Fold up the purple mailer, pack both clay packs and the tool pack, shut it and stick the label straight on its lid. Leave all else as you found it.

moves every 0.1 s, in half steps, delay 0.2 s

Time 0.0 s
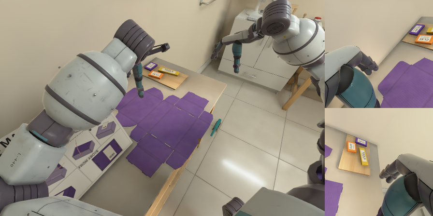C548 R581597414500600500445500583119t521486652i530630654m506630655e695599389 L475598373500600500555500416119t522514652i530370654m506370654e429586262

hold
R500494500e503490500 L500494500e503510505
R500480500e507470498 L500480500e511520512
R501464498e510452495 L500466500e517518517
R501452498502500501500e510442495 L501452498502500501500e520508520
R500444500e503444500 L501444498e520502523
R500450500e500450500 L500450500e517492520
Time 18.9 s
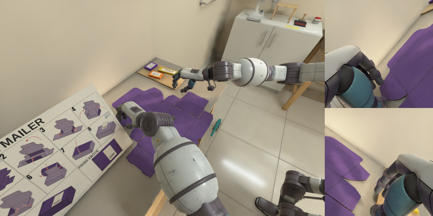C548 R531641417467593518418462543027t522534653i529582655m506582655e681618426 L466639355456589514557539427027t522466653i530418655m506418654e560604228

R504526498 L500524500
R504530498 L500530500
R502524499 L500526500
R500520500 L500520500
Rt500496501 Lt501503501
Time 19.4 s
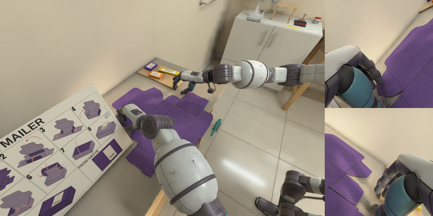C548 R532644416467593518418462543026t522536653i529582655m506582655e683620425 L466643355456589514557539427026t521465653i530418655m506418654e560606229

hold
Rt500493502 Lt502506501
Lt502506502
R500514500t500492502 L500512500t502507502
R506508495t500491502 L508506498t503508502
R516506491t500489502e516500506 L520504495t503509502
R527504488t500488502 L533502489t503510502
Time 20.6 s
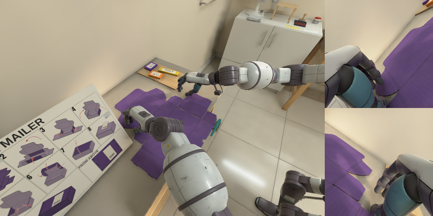C548 R539644413466592517418462542026t522536653i529582655m506582655e689621427 L475643352456589514557540428027t521465653i530418655m506418654e563608222

R541510488499498498500 L545508484499498498500
R537510490t498489501 L542508485499498498500
R531512490501498497500t498489501e528498509 L534508487
R520512495 L523510492t502507502
R508510498
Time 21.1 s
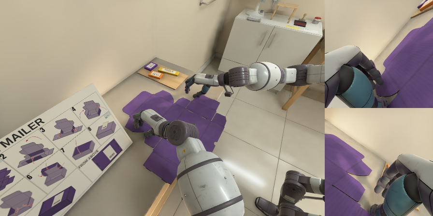C548 R549644410466593516417462541027t522535653i529582655m506582655e698623429 L486643347455589513559540429028t522467653i530418655m506418654e567610215

Rt498488501 L502510499
Lt501507501
L500508500
R495492504500498500500 L498492501500498500500
R490468507t498487502i500502500m500501500 L496470500t500505501
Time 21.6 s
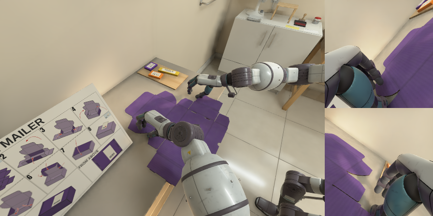C548 R552644409466593516417463541027t522534653i529582655m506582655e700622430 L489643346455589512559540430027t522466654i530418655m506418654e568610213

R488464499501488497500t498487501i500505500m500505500 L525462487504500500500t499500500e502484471
R493478481498472492500t501497499i500508500m500508499 L565474464512504501500t499495499e522486433
R497494470498464490500i500510500m500510500 L592490451516508501500t499495499e542494408
R499496470498464490500t502499499i500511500m500511500 L596494450518508501500i500501500e548494408
R497498469497462488500t501494500i500511500m500511500 L595496452516508501500t500497499e550490411
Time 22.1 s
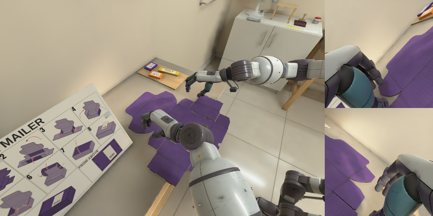C548 R550639407468594511410466529047t520520654i530588655m506588654e698617433 L498637342455588518558544431029t522468654i530418655m506418654e570608206

R496498471497462488500t500493500i500508500m500508500 L595498452516508501500t500494499i500503499m500501500e553486414
R496498471497462488500m500505500 L595496452518508501500t500498500i500501500e555482418
R497498469497462488500 L597496451518508501500t500499500i500502500e558480421
R497496469497462488500 L597496451516508501500t500502500i500499500m500499500e548460423
R495498469497462488500m500499500 L595496452515508500500t500501500i500499500m500499500e532434426
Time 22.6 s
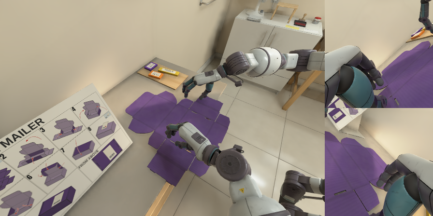C548 R549638398476597501403476496066t521515653i530601655m506602655e695606440 L523635330455582535552556435023t522463653i530420654m506419654e584605182

R495500469497462488500t500497500i500503500m500503500 L596496454515508500500t500496499i500502499m500501500e521416431
R494498468496462486500t500493500i500507500m500506500 L596500454516508501500t500501500i500499500m500499500e515408441
R494496468496464486500t500491500i500510500m500510500 L597510471518504505500t500499500i500501500m500503500e525462462
R494498468497464488500t500489500i500511500m500511500 L598522497519498509500t500499500m500501500e547546487
R496502467497462488500t500489500i500510500m500511500 L597534519518492511500t500502501i500498501m500500501e572614509
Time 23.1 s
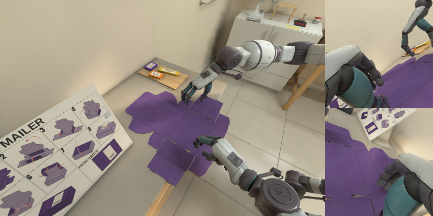C548 R549638390486599494407485466073t521511653i530605655m506605655e687597442 L547633319457576548547565440022t522462652i530421654m506419654e592588163

R495498469499462487500t500489500i500510500m500511500 L596538531518488516500t500500501i500501500m500502500e592644524
R494498468499464487500 L573552530516488515500t500496499i500503499e594634532
R494498468499464487500 L543568527511492510500t500499500i500501500m500501500e580604531
R494498468499462487500 L519556518t500498500i500501500m500501500
R493500466497464488500t500499500i500501500m500501500 L508526507503500501500t500494498i500503499m500502499
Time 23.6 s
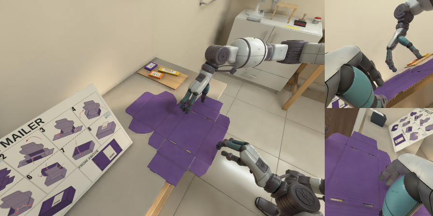C548 R548638380501599490425494434107t521494653i530622655m506622655e674593438 L571643324444561557542580457019t522461653i530422654m506421654e611613166

R482506456498472490500t500495500i500505500m500505500 Lt500501500i500501500m500501500
R467514438498482492500t501492498i500506499m500508499
R453522422500492496500i500506499m500506500e430502448 L500500500i500498501
R446526415502498499500e436504446
R459538440t500499500m500501500e456512456
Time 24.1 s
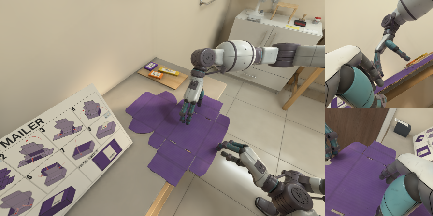C548 R545639369511599489444497417118t521489652i530627654m506627655e657593429 L573648325443559557541581458017t521460653i530423654m506422654e618621169

R484554474
R499544498
R504532505
hold
R501528502m499499502
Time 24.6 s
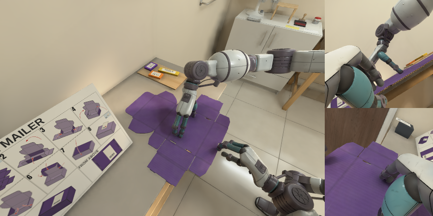C548 R536646356509599488445495417119t521486652i530628654m507631653e649596420 L574648325443559557541581458020t521462653i530422655m506422654e618621169

Rm498499502
hold
Rm498499502 L496502502
Rm498499502 L492504502
hold
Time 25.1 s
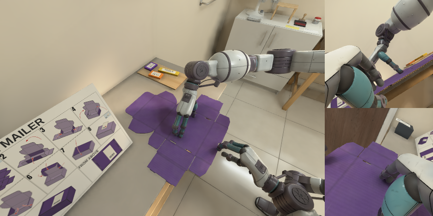C548 R536646356509599488445495417119t522486652i530628654m507631653e649596420 L573648325443559557541581458020t521462653i530422655m506422654e618621169

Rt499501500m497499502
hold
Rm497499502
L494500505t500503500i500497500m500497500
Rm497499502 L482498513500498500500t500504500i500496500m500496500
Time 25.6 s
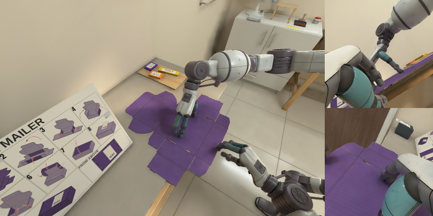C548 R536646356509599488445495416119t521485651i530628654m506631654e649597420 L573648325443559557541581458020t521462653i530422655m506422654e618621169

L470498520500496500500
L465498525499496498500
Rt500502501 L469488523498496496500
L477462517495498494500e458488515
L480442514488500488500
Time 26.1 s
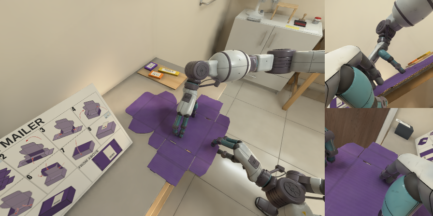C548 R536646356509599488445494416119t521485651i530628654m506630655e649597420 L567647330442559556543581459027t521466653i530418655m506418654e617625173

Rt500502500 L471436518484500483500t500497500
L462442526482500480500
L451454533484502483500t500492499
Rt500503501 L447466538489502490500t500490499e434482543
L447482544499500498500t501488498e459506545
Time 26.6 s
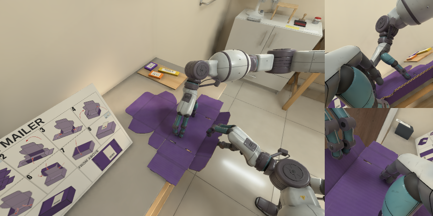C548 R536646356509599488445495416119t521485651i530628654m506630655e649596420 L561633334450572547553569450034t521473654i530418655m506418654e601619178

Rt500504501 L454496549506500504500t501488498
L461514555512500512500t502488498
Rt501505500 L468524550514500516500t502490498
Rt502506501m498499501 L479524531513500514500
L489518514509500509500t502496499
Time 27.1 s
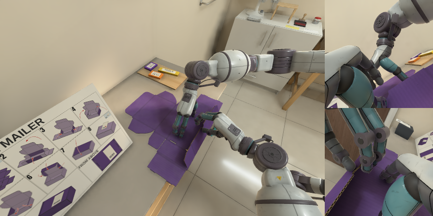C548 R536646356508599488445494416119t521485651i530628654m506631655e649597420 L550631346448570549551571452025t520464653i530418655m506418654e593623190

Rt502504501 L494512505t501499500
Rt501502501i500499500m500497500 L493510503503500501500t502501500
Rt501505502i500497501m500496501 Lt501503501
Rt501507502i500497501 Lt501504501
Rt501509502i500499500m500496501 L495508502t501506502
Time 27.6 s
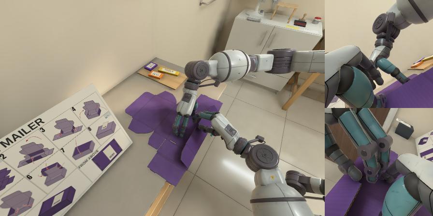C548 R536646356509599489445495416119t521485650i530625655m506631654e649597420 L549633349445564553547577456021t521459652i530418655m506418654e598630194

Lt501507502
Rt501509504i500501500 Lt501507502
Rt500505502i500503499m499496502 Lt501508502
Rt500504502i500503499m499497502 Lt501509502
Rt500503501i500503499m499498502 Lt501510502
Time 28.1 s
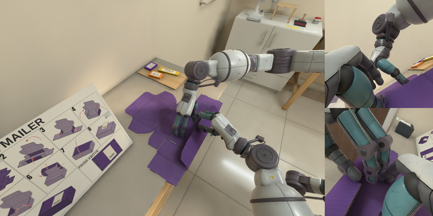C548 R536646357509599489445496416119t521487651i530624655m507632653e649596420 L549632349444564553546577456022t522461652i530418655m506418654e598630194

Rt501502501 Lt501511502
Ri500502500 Lt501512502
Rt501501501 Lt501512502
Ri500501500 Lt501513502
Ri500501500 Lt501514502
hold
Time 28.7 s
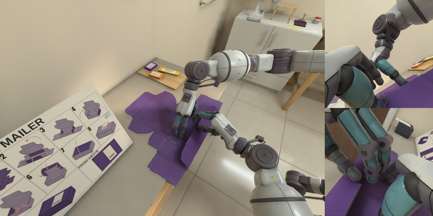C548 R536646356509599489445495417119t521487652i530628654m507631653e649596420 L548632349444564553546577456023t522462653i530418655m506418654e598630194

Lt500515502
Rm499499501 Lt500515502
Rt501500500 Lt500516502
Ri500502499 Lt500516502
Lt500517502
hold
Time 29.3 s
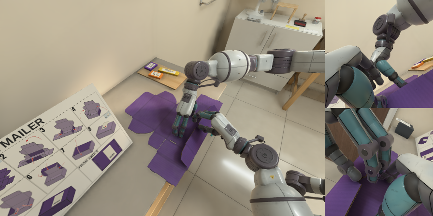C548 R536646356509599489445495417119t521487652i530627654m506631653e649596420 L548632349444564553546577456025t522463653i530418655m506418654e598630194

Lt500516502
hold
Rt501500500 Lt500509501
L493510499496500495500t499507501
L496500491487500486500t499506501
L500490485479498479500t499504501e443446495
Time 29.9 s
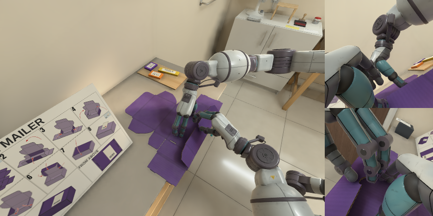C548 R536646356509599489445495417119t521487652i529624655m506631653e649596420 L549632349444564553546577456033t522471654i530418655m506418654e598630194

L504488480477496473500t499500500
L504492480476494471500t499497500
L506498480474492472500t499495500
L505500478474490472500t499494499
L507506473476488471500t500490498i500503500m500501500
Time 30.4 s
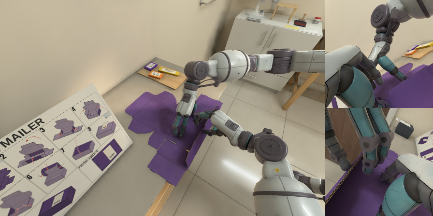C548 R536646356509599489445495417119t521487652i529624655m507631653e649596420 L550630344457581539561558446037t522475655i530418655m506418654e586619194

L507510468478488471500t500490497i500504499m500502499e473480517
L508514465478486471500t501491498i500505499m500503499e474482516
L506514469480488476500t500494499
L501510484489492485500t500495500i500503500m500502500
Lt499504501i500496501m500498501
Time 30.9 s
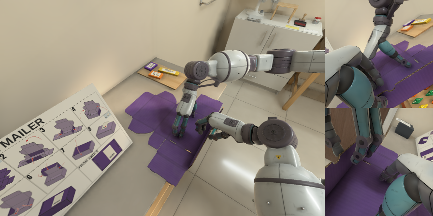C548 R536646356509599489445495417119t521487652i529624655m507630653e649596420 L554632335477596517578529444022t522463652i530422654m506420654e578614199

Lt500505501i500496501m500498501
hold
hold
hold
hold
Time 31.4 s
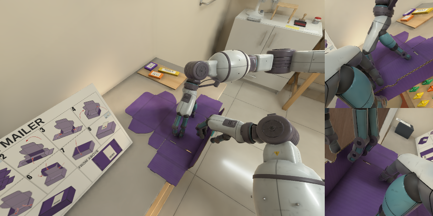C548 R536646356509599489445495417119t521487652i529624655m507630653e649596420 L555633333483598512582521446025t522465653i530420655m506419654e577614200

L497504499
hold
L496504502
hold
Li500501500m500501500
L498502501501500502500t500496500i500504500m500504500
L503504501502500505500t500495500i500505500m500505500
L503504501i500505500m500505500
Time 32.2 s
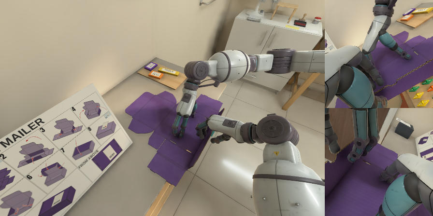C548 R536646356509599489445495417119t521487652i529624655m507630653e649596420 L555633333483598512582521446025t522465653i530420655m506420654e577614200

Lt500496500i500504500m500504500
Lt500499500i500501500m499500500
Lt500495499i500504499m500502499
Lt499500500i500501500m500501500
Lt500499500i500502500
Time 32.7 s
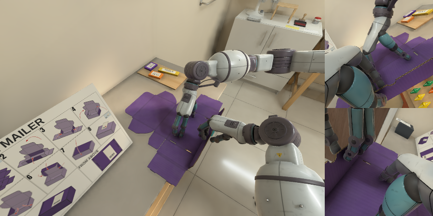C548 R536646356509599489445495417119t521487652i529624655m507630653e649596420 L556633333480597513581524446013t522459653i530426655m506425654e578614199

Lt500494498i500505498m500502499
Lt500500501i500502500m500502500
Lt500500501i500499500m500499500
Lt500496499i500503500m500502500
Lt500499500i500499500m500501500
Rt500502501i500502499m499496501 Lt500497499i500501500m500501500
R508512514t500506502i501500500m499495502 Lt501491497i500504498m500502499
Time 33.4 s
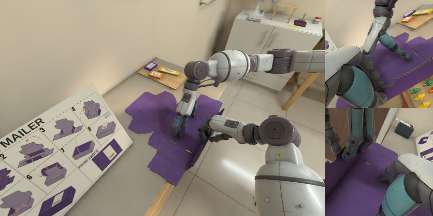C548 R536646356509599489445495417119t521487652i529624655m507630653e649596420 L556633333480597513581524446006t522455653i530430654m506428654e578614199

R515490528t500510503i500496501m499491502 Lt502482494i500511496m500505498
R520468539t501515504i500492501m500487502 Lt502480493i499512495m500506497
R523450540t501520503i500487501m500488501 Lt501483494i499512495
R526456543508508503500t500515502i500492499m500494500e532472540 Li499513495
R530476546515518509500t500489497i500517496m500504499e552474551 Lt502483494m501505498
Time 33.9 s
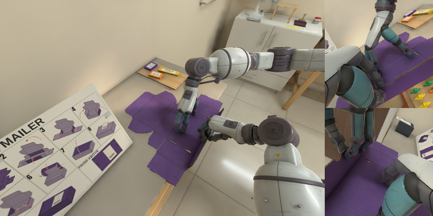C548 R539643361511599490445498417101t521497655i530616657m506622655e651595423 L555634333480597513581524446000t522450651i530432653m506431653e578614199

R533488549519524513500t500484497i500517496
R533490549522526514500t500485497i500513497m500504500
R533490549522526514500t500496499i500503499
R533492549521526517500t500503500i500499500m500497500
R533494549521526517500t500501500m500499500
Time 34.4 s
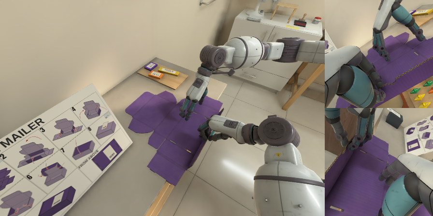C548 R546636374502600503432503427107t522495654i529623655m506622654e665588435 L555634333480597513581524446000t522449652i529432654m506431653e578614199

R533492549522526514500t500502500m500499500
R531492548522526514500t500498499i500501499
R531492548523526516500t500500499i500498500m500499500
R531492548523526516500t500502500i500499500m500498500e543496518
R531492548524526513500t500501500m500499500
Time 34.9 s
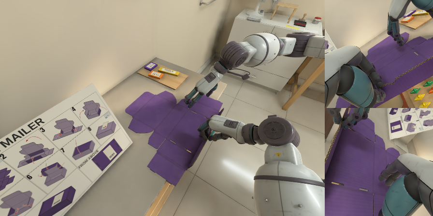C548 R554633388491597524415505447104t522496654i529622655m506621654e680586444 L555633333480597513581524446000t522449652i529432654m506431653e578614199

R530494546521524512500i500498500
R527494545519526513500t500501500i501500500m500499500
R517494538504526509500
R503494531486524504500t500505501i500499500m500498500
R495496527476524500500t500501500
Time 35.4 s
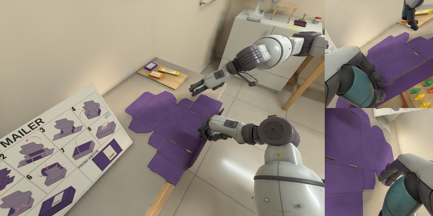C548 R562631402486589544405500470102t522497653i530620655m506619654e691587448 L555633333480597513581524446000t522449652i529432654m506431653e578614199

R493496523473524499500t500502500i499500500
R496496524471526500500t500505500i500498500m500498500e507502501
R496494526472526502500t499500500i500499500
R496494526472524502500t499500500i501500500m500499500
R496496524474524501500i500501500m500499500
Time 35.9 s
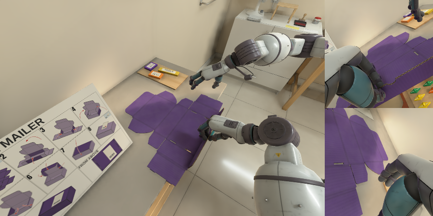C548 R562630409494596528400495494096t522501653i530619655m506617654e694589448 L555634333480597513581524446000t522449652i529432654m506431653e578614199

R496496526474524501500i500497500
R496496526472524502500t500502500i500498500m500499500
R497496528472526502500t500499500i500501500
R498496525472526502500t500501500i500499500m500498500
R498498525472524502500i500499500m500499500
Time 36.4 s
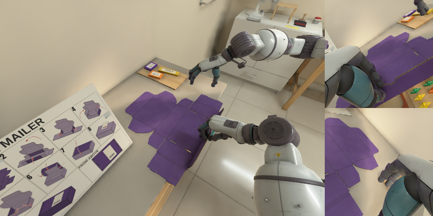C548 R562628414497600505401496516094t521501654i530617655m506616654e697591448 L555634333480597513581524446000t522449652i529432654m506431653e578614199

R498498525474524501500t500506500i500496500m500498500
R498498525474524501500t500500499i500499500e512504501
R498498525472524502500t500501500i500497500m500498500
R498498525472526502500t500502500m500498500
R498498525471526500500t500501500i500501500m500499500
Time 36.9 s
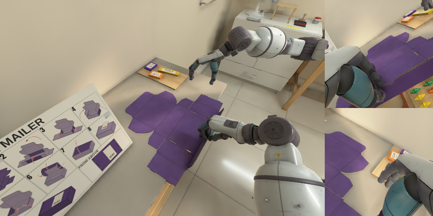C548 R561627420494597478409503541089t521505653i530615655m506613654e700593447 L555634333480597513581524446000t522449652i529432654m506431653e578614199

R498498525472524502500i500498500m500499500
R498498525474524501500i500501500
R499500522474524501500i500497500m500499500 L502504499504500505500
R500498524472524502500t500504500i500499500m500499500 L501508497508500512500
R501500522472526502500t500501500i500501500 L504512494509500516500
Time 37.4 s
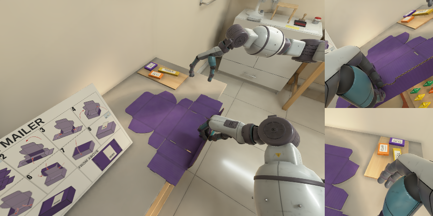C548 R560626426485588455421516559087t521505653i530613655m506612654e703596447 L555634333480597513581524446000t522449652i529432654m506431653e578614199

R498498525472526502500t500501500i500499500m500498500 L506516495509500516500
R497500523471524500500t500502500i500499500m500499500e511506499 L509516496511500515500
R499502522473524499500t500506500i500497500m500498500 L510516498511500515500
R500500524474526501500t500501500i500499500 L515516504509500516500
R501500522472526502500i500497500m500498500 L523516516509500516500
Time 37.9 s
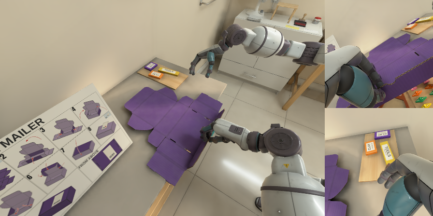C548 R559625432472574438436533569083t521507653i530612655m506610654e706599446 L556636333468592521577538449000t522449652i529432654m506431653e584616193

R501500522472524502500 L530514528509500516500e525540517
R499500522472524502500t500499500i500501500 L535514537508500514500
R492508521471520500500i500498500m500499500 L537512547506500508500
R483518516468516497500t500503500i500499500 L538508553
R474522516464512499500t500501500i500501500 L534504555e510548566
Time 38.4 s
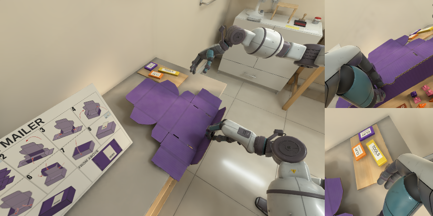C548 R558624437456556430452551571080t521509653i530609655m506608654e709602445 L562638338456585529571553453000t522449652i529432654m506431653e591625195

R472524515464510499500t500502500i500499500m500498500 L534504555e508542567
R474526514465510496500t500502500i500499500m500499500 L533502553e510538566
R475524512466510498500t500507500i500496500m500498500 L534500550e511534563
R482518508475506498500t501500500i500499500 L529502544e512528554
Rt500498500i500498500 L524502538e509524544
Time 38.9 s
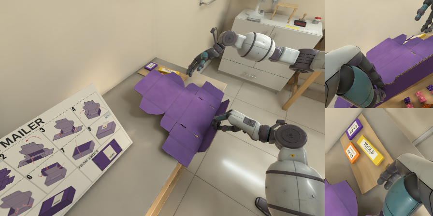C548 R553628441449535422460571558077t521510653i530608655m506607654e702608440 L571639351455584530570554454000t522450652i529432654m506432653e595638213

R499498503498502501500 L514500522
R500500500 L506502508
R500500500
L498502501500502500500
hold
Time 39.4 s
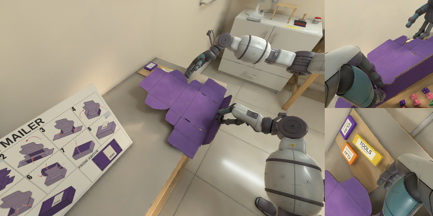C548 R550630442446524419463580548074t521511653i530605655m506605655e699610438 L577639360455584530570554454000t522450652i529432654m506432653e597643223

hold
L500504500500502500500t501483493i500514494
L499504498500506500500
L499504498500508500500
R497500497 L498502496500508500500
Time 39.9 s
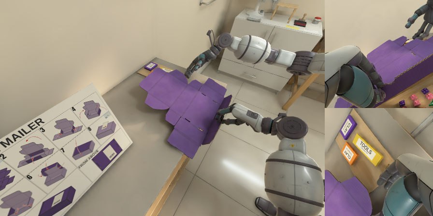C548 R550630442446524419463580548074t521511653i530605655m506605655e699610438 L577639360455584531570554453000t522450652i529432654m506432653e597643222

R489502481495500504500 L498502496500508500500
R479506463492500506500 L498502496500506500500
R473508455490500507500 L497504499500504500500
R471502456488500508500
R473504455488500508500 L498502501
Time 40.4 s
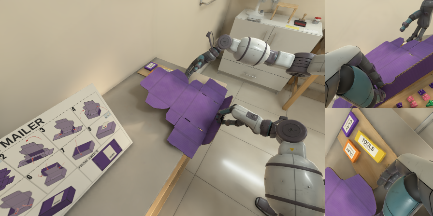C548 R548631440446521419462580546074t521511653i530605655m506605655e698612437 L577639359457584533566555449000t522450652i529431654m506432653e595640218

R475504461488500508500
R482502475
hold
hold
hold
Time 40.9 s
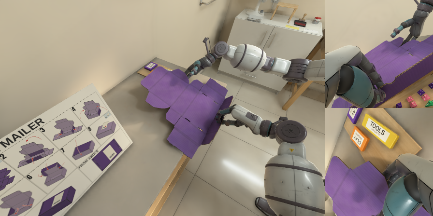C548 R541631428445509417456582538074t521511653i530605655m506605655e694618432 L577639359457584534566555448000t522450652i529431654m506432653e595640217

R497502497 L500502500499504498500t501477490i500518492m500505498
R493502494500498500500 L499502498499508498500t501476489i500519492
R493502494 L501502497500510500500t501475489i500520492
R494500496500498500500 L499500498499510498500
R497500497 L495494504494506492500
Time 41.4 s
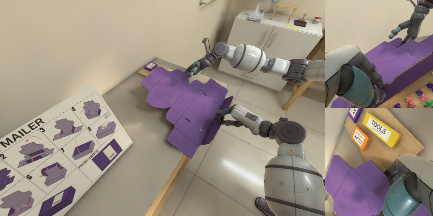C548 R540631427445509417456582537074t521511653i530605655m506605655e693618431 L577639359459584535564554446000t522449652i530431654m506433653e594639216

L490488507489504485500
L489484509487502482500e461482531
L490484507489500481500t501481492i497514494m500504498
L495490504492500488500t500493498i499505499m500501500
Rm500501500 L498496501t500501500i501500500m500499500
